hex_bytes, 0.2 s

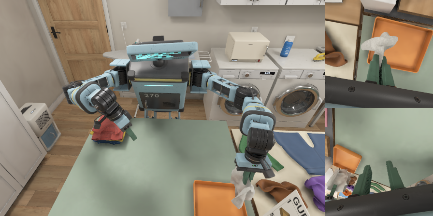R -140 591 552, 41 91 -4, -53 27 81, 30. L 323 679 386, -1 99 -17, -99 1 12, 2. Base. Camera 869, -1 62 78, 100 1 0

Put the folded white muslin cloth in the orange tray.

7D97FE8088597F87E4B977EA84B7D580B7FE7AFFFF800800800
